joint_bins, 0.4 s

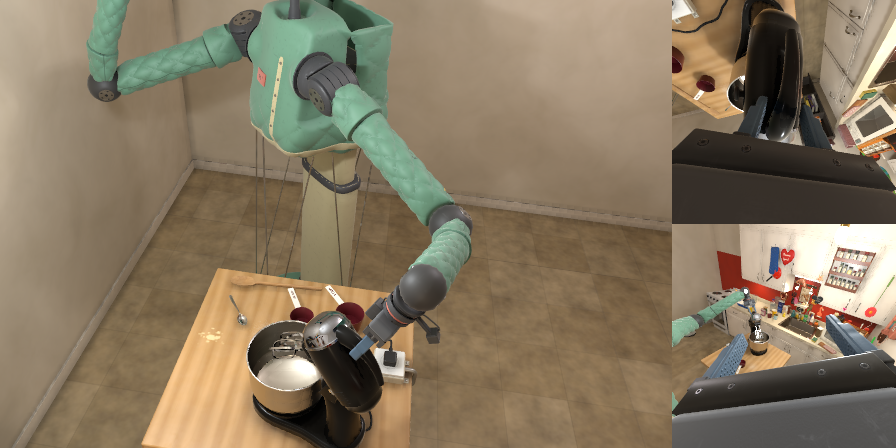R joints 66 24 -7 134 -90 77 -3, 512 -77 839, 26 96 -7, 90 -21 38, 110. L joints -16 66 50 83 -94 103 -91, 509 939 386, 36 -28 -89, 90 36 25, 47. Torso joints 923. Camera 1030 1437 1309, -50 -59 -64, -80 60 6

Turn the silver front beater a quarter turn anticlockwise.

128 128 128 128 128 128 128 255 123 125 147 141 118 134 118 138 128
